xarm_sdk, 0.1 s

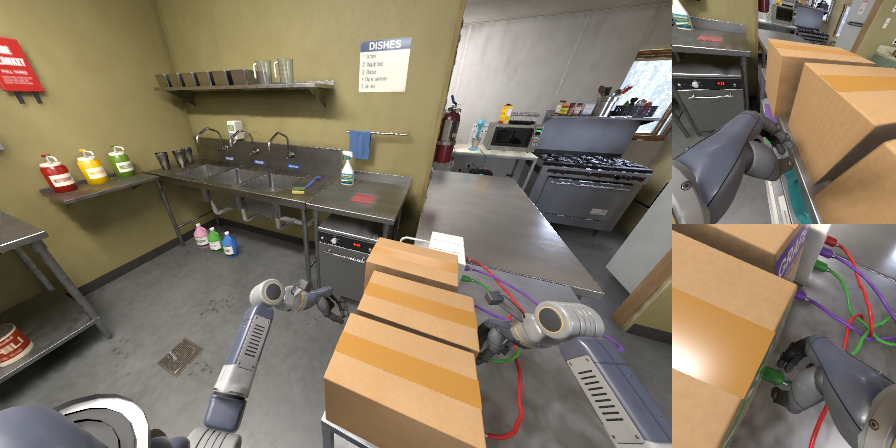R 560 -197 68, -30 35 -89, 94 -7 -34, 31, tips 15 24 124, 24 70 125, 6 70 125, -10 41 63, -21 39 59. L 545 163 75, -5 -71 -71, -100 7 0, 8, tips 15 -35 124, 24 -59 126, 6 -59 125, -10 -40 66, -22 -39 59. Base. Camera 120 30 638, 82 29 -49, 33 -94 0
right.set_servo_cartesian([560.3, -197.3, 67.9, -158.9, -17.8, 79.0])
right.set_gripper_position(277)
right.move_thumb(14.6, 23.8, 123.9)
right.move_index(23.9, 69.8, 125.1)
right.move_middle(6.1, 70.4, 125.4)
right.move_ring(-9.5, 40.5, 63.1)
right.move_little(-21.4, 39.2, 58.8)
left.set_servo_cartesian([545.3, 163.0, 74.9, -179.7, -45.1, -94.3])
left.set_gripper_position(75)
left.move_thumb(15.0, -35.4, 124.4)
left.move_index(23.9, -59.0, 125.7)
left.move_middle(6.1, -58.7, 125.1)
left.move_ring(-9.7, -39.9, 65.7)
left.move_little(-21.6, -39.5, 59.1)
base.move(0.0, 0.0, 0.0)

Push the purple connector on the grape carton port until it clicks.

right.set_servo_cartesian([565.1, -202.4, 82.2, -159.0, -17.9, 79.0])
right.set_gripper_position(267)
right.move_thumb(14.4, 24.5, 123.9)
right.move_index(24.0, 68.8, 125.1)
right.move_middle(6.0, 69.5, 125.7)
right.move_ring(-9.5, 40.6, 64.2)
right.move_little(-21.3, 39.3, 59.4)
left.set_servo_cartesian([561.9, 168.5, 74.8, -179.5, -45.0, -94.4])
left.set_gripper_position(76)
left.move_thumb(15.1, -35.5, 124.4)
left.move_index(23.8, -58.5, 125.7)
left.move_middle(6.1, -59.0, 125.1)
left.move_ring(-9.8, -40.0, 65.5)
left.move_little(-21.4, -39.5, 59.1)
base.move(-0.1, 0.0, 0.0)
